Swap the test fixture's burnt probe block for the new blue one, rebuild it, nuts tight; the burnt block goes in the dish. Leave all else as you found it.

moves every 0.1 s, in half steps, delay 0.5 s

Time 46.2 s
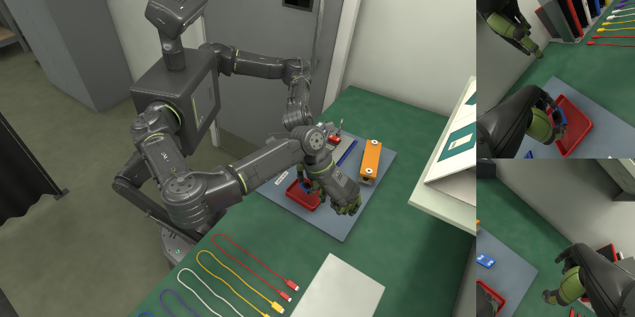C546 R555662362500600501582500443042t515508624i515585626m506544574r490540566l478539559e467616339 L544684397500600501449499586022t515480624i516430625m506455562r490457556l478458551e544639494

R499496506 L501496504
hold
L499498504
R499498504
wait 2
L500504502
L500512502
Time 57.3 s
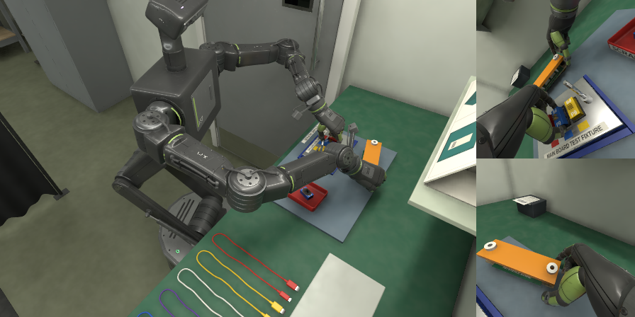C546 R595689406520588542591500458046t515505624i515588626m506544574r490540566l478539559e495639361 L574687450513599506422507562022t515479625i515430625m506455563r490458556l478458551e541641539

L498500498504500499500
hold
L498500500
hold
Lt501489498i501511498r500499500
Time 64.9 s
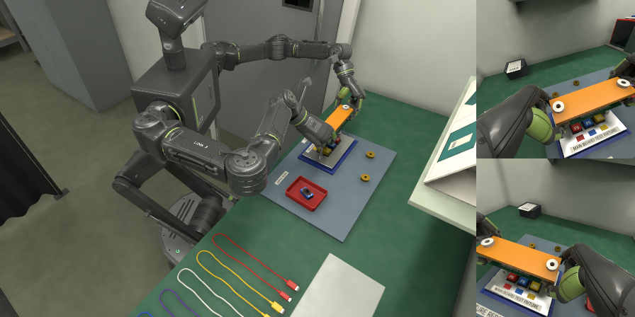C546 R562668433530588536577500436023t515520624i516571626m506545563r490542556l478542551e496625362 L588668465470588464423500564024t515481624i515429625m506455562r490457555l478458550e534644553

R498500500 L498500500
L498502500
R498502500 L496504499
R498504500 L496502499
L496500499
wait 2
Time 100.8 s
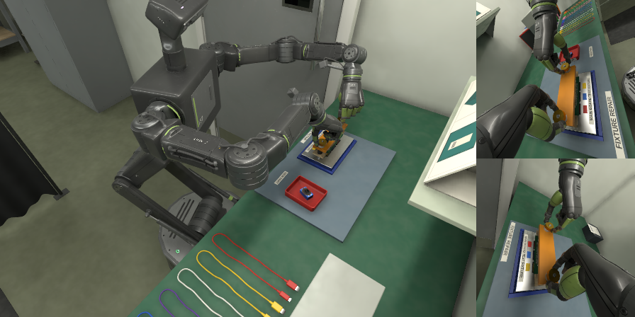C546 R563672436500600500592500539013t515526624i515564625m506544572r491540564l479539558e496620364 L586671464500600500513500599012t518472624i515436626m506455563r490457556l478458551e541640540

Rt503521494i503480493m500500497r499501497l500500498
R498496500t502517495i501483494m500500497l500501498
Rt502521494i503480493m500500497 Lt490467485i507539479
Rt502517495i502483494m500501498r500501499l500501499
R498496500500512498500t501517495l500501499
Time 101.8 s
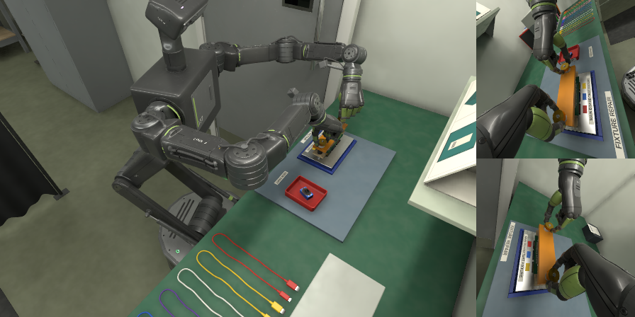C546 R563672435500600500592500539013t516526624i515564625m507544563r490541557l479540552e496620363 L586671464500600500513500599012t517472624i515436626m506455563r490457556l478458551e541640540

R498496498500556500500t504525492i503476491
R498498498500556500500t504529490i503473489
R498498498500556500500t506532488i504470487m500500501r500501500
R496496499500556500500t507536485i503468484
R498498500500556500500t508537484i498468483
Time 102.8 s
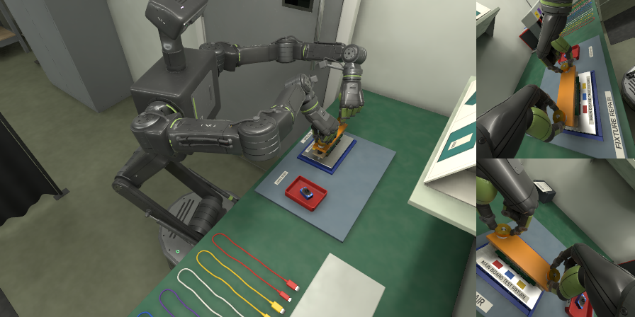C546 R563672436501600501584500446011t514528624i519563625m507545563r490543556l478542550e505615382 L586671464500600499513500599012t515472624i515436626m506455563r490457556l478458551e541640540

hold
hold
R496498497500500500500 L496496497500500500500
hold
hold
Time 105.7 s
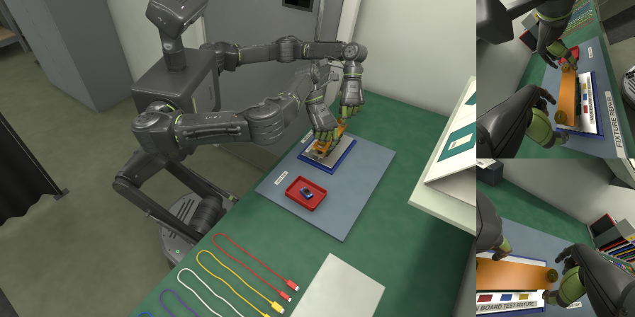C546 R563669435501600501546500411042t515508624i515586625m507543571r490540562l478540556e508616394 L586669464501600500514500599041t515491624i515415625m506456570r490460562l478460556e541640539

R473440494500476500500e467436478 L496440524502476500500l501501501
R479460495500484500500l500499501e478464484 L497458516502484500500
R489478494500492502500 L499478508500492500500
R496490497 L500490502
R498496500
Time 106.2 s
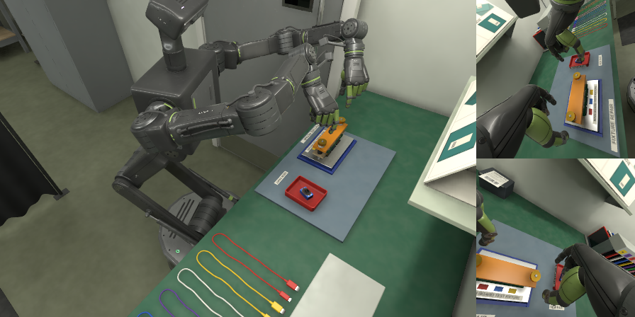C546 R558650434501600500559500420041t515509624i515585625m507544574r490540565l478540558e504604390 L586650469501600499499501600040t515491624i515416626m506456574r490459565l478460559e541632542

hold
hold
hold
R496498497
hold
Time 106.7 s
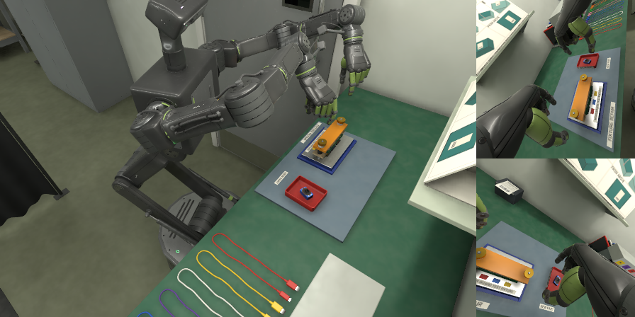C546 R555643433500600500568500426041t515509624i515585625m507544574r490541566l478539559e499594386 L586642473500600500488500599040t515491624i515416626m506456574r490460566l479461560e540628545

hold
hold
hold
hold
hold
hold
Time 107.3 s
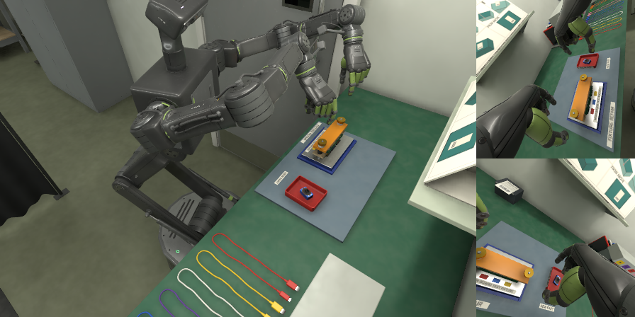C546 R554643433500600500567500426041t515509624i515585625m507544574r490541566l478539559e499594386 L586642473500600500488500599040t515491624i515416626m506456574r490460566l479461560e540628545

hold
hold
hold
hold
hold
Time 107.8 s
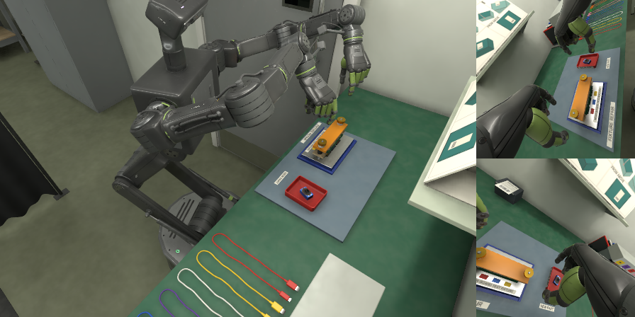C546 R554643433500600500567500426041t515509624i515585625m507544574r490541566l478539559e499594386 L586642473500600500488500599040t515491624i515416626m506456574r490460566l479461560e540628545

done
